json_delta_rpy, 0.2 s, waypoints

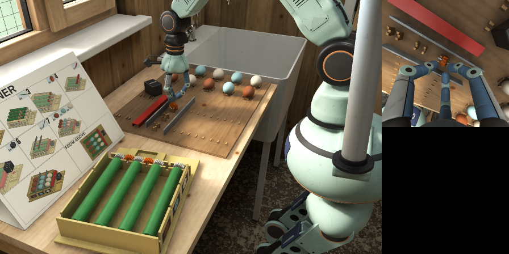R 487 -27 68, 0 8 -100, -2 -100 -8, 18, tips 0 -25 147, 11 7 146, -11 7 146. Base. Camera -12 955 650, 34 -77 -55, -91 -41 0

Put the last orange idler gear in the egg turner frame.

{"arm": {"position": {"x": -1.0, "y": 0.4, "z": -10.5}, "thumb": {"thumb_x": 0.0, "thumb_y": -0.1, "thumb_z": 0.0}, "index": {"index_x": 0.1, "index_y": 0.0, "index_z": 0.0}, "middle": {"middle_x": -0.1, "middle_y": 0.0, "middle_z": 0.0}}}
